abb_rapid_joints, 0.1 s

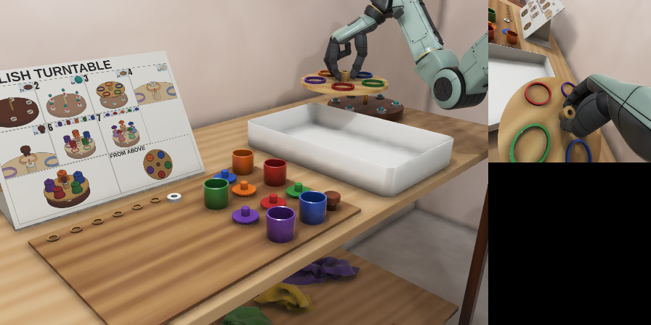R joints 22 34 101 36 -112 -43, 651 -103 964, 1 1 -100, 75 66 1, 21, tips 20 35 149, 31 76 150, 8 75 149, -13 52 68. Torso joints 574. Base. Camera -123 1044 1245, 67 -64 -38, -69 -72 -1
MoveAbsJ [22.3,34.5,100.9,36.2,-111.8,-42.7], vmax, fine, tool0;
g_MoveTo 21.1;
Set_thumb [19.8,35.4,148.5];
Set_index [30.5,76.3,150.4];
Set_middle [7.9,74.8,149.2];
Set_ring [-13.4,51.8,67.6];
Set_torso [574.3];
Set_base [0.0,0.0,0.0];

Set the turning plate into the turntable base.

MoveAbsJ [27.5,38.5,92.7,38.9,-112.1,-50.6], vmax, fine, tool0;
g_MoveTo 6.3;
Set_thumb [23.4,64.5,138.3];
Set_index [28.5,60.2,145.1];
Set_middle [7.5,63.9,144.3];
Set_ring [-13.4,51.0,67.9];
Set_base [0.3,0.0,0.0];
